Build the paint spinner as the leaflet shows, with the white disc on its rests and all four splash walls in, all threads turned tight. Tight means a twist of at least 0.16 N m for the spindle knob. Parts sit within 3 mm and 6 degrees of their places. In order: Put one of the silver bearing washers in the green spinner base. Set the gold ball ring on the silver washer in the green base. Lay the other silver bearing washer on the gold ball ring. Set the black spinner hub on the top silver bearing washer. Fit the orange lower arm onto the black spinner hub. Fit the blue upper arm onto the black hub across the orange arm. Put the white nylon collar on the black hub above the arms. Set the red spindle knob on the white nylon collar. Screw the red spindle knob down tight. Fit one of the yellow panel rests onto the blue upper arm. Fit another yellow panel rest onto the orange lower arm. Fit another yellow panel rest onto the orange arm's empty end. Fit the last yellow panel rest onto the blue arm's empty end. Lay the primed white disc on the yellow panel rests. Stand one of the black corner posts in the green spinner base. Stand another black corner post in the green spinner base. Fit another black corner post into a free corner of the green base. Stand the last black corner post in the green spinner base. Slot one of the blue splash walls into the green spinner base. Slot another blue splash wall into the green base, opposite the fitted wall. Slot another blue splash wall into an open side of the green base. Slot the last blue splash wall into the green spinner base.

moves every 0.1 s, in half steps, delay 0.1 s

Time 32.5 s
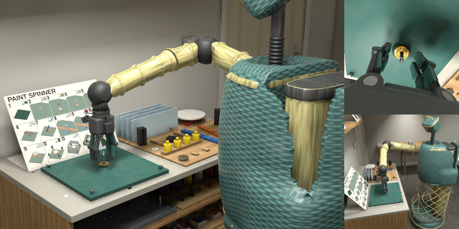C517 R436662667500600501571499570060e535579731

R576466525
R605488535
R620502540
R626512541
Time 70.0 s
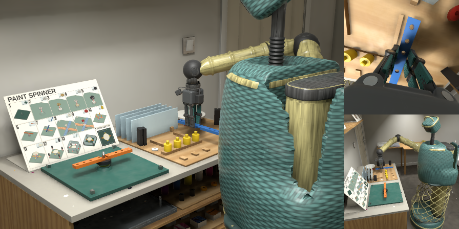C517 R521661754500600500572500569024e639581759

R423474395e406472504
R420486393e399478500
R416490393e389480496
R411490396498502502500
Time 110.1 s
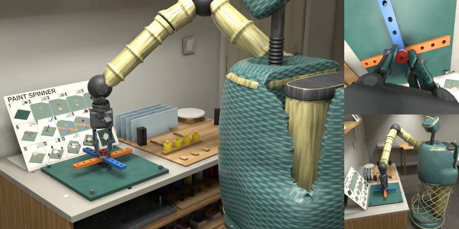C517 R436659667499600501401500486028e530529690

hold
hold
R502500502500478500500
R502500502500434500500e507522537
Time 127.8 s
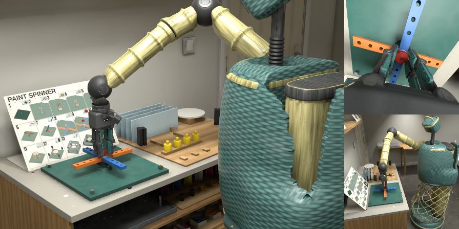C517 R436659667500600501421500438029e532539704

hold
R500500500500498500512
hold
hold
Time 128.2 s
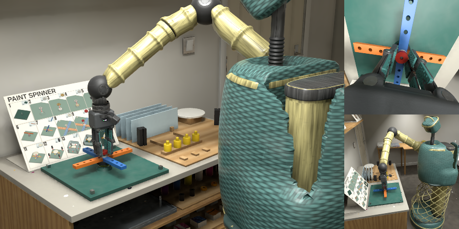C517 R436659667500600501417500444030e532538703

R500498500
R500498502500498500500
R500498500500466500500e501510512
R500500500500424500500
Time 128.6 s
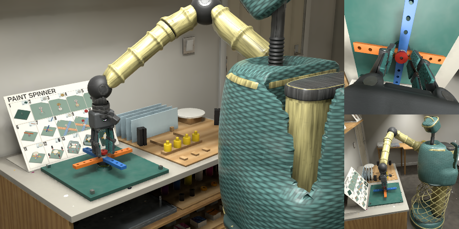C517 R436659667500600501418500443041e532538703

R500500500500402500500
R500502500500396500500
R500500500500396500500e505542540
R500500498500396500500
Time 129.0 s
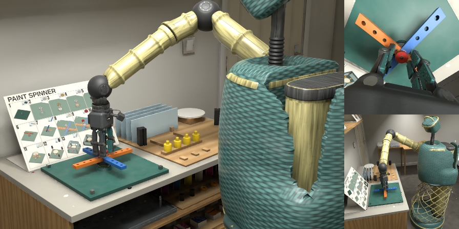C517 R436659667500600501470501405041e533546712

R500500498500396500500
R500502502500396498500
R500500502500396498500
R500500500500396500500
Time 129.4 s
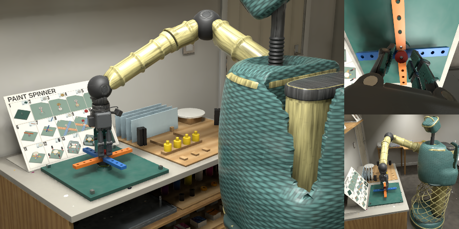C517 R437659667500600501546501411041e534556720

R500500498498396500500e503534522
R500500498498398500500
R498500500500396500500
R500500500500396500500
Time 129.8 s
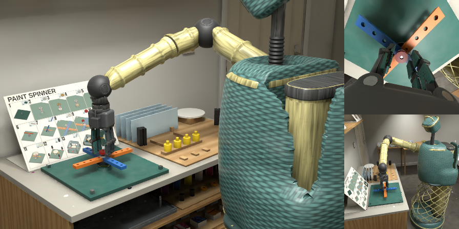C517 R436659667500600501595500468041e535564725

R500500500500396500500
R500500500500396500500
R500500498500396500500
R500500500500396500500
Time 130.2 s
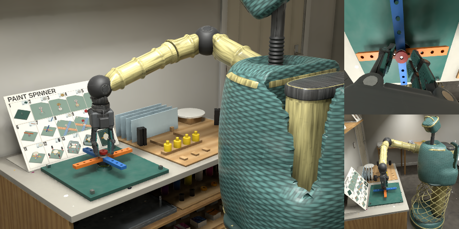C517 R436659667500600501590500544041e535572729

R502500500500396500500
R500500500500396500500
R500500500500396500500
R500500500500400500500
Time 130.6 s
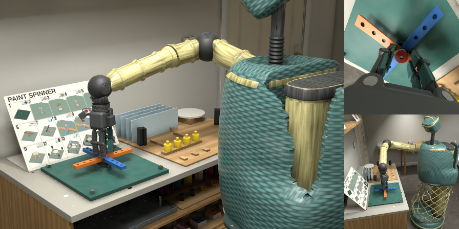C517 R436659667500600501533499594041e536578731

R500500500500432500500
R500500500502472500500
R500500498502494500500
R500500498500500500482
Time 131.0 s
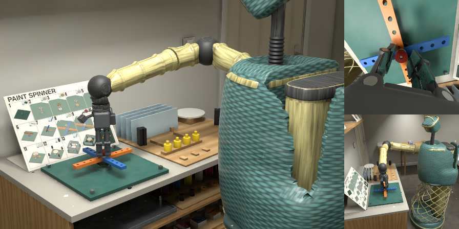C517 R436659667500600501484499599041e536581732

hold
hold
hold
R500500500500502500500
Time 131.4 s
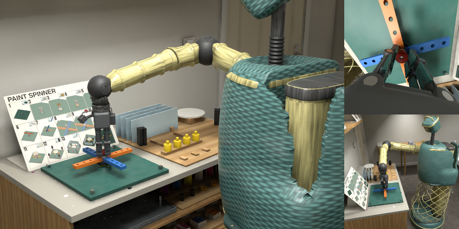C517 R436659667500600501483499599027e535581732

R500500500500534500500
R500500500500576500494
R500500500500600500500
R500500500500604500500
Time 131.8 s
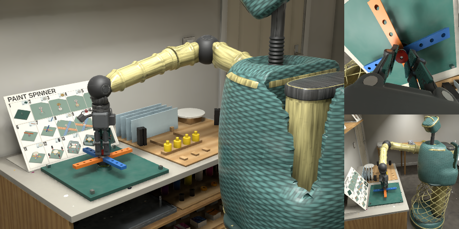C517 R436659667500600501510499599027e535580732

R500500500500604500500
R500500500500604500500
R500498500500604500500
R500498500502602500500
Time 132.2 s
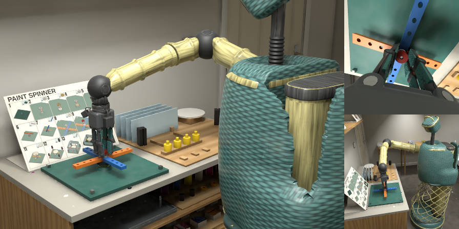C517 R436659667500600501577499563027e535574730

R500498500502602500500
R500498500500604500500e498460480
R500498500500604500500
R500498498502604500500
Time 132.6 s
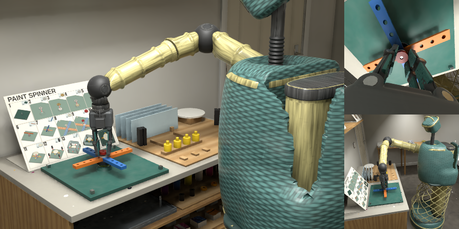C517 R436659667500600500600500492027e535567727

R500498498502604500500
R500498498502602500500
R500498498502604500500
R500498498502604500500
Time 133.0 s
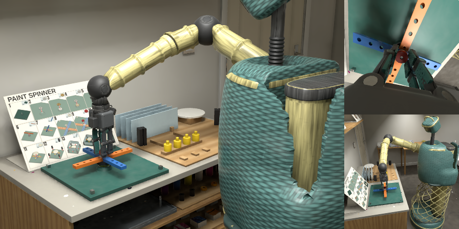C517 R436659667500600501566501425027e534559722

R500498498500604500500
R500500498500604500500
R500500498502602500500e493450457
R500500498502602500500
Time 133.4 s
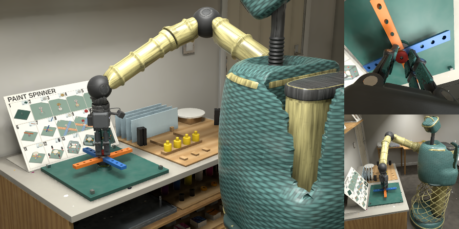C517 R436659667500600500494500400027e534551716

R500500498502604500500
R500500498502602500500
R500500498502568500500
R500500498502528500500
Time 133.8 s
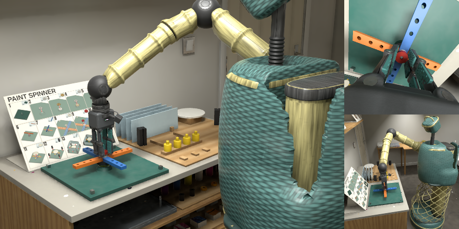C517 R436659667500600500426500433027e532541706

hold
hold
R500498498500498500514
hold
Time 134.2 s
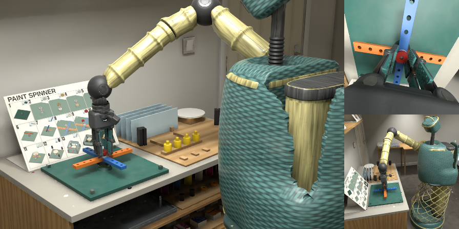C517 R436659667500600501418501443027e532539704

hold
hold
R500500502500498500500
R500500502500466500500
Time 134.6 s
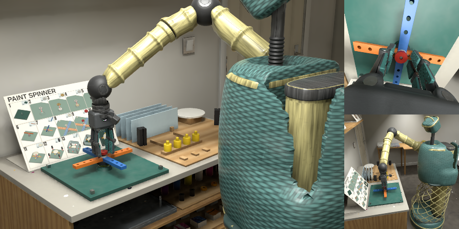C517 R436659667500600501419500442041e532539704

R500500500500424500500e504530534
R500500502500400500500
R500500500500396500500
R500500498500396500500
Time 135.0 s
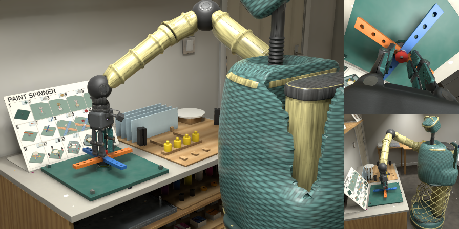C517 R436659667500600501462501407041e533544711

R500502498500396498500
R500500500500396498500e504542530
R500500500500396500500
R500500500498396500500
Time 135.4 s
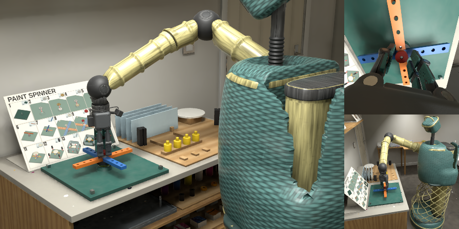C517 R436659667500600501538501408041e534555719

R500500500498398500500
R500500500500396500500
R500500498500396500500e500530516
R500500500500396500500
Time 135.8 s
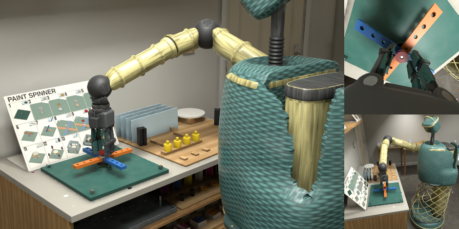C517 R436659667500600501592500461041e535564725

R500500502500396500500
R502502500500398500500
R500500498500396500500
R500500498500396500500
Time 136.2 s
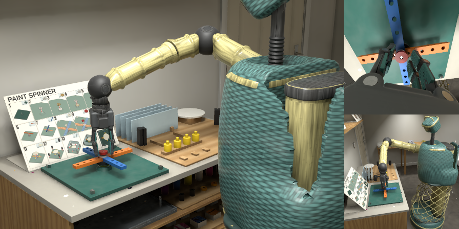C517 R437659667500600501593500536041e535570728

R500500500500396500500
R500500500500396498500
R500500500500396500500
R500500500500396500500
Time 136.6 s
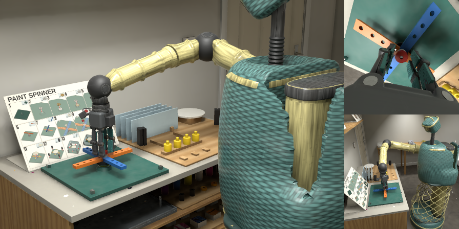C517 R436659667500600501541499591041e535577731

R500500500500400500500
R500500500500432500500
R500500500500472500500
hold
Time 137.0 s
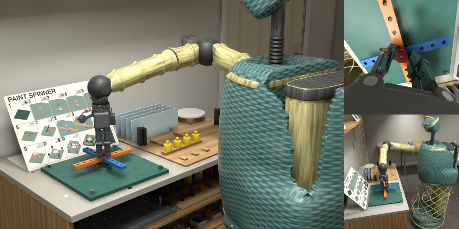C517 R436659667500600501483499598041e536582732

R500500498500500500482
hold
hold
hold
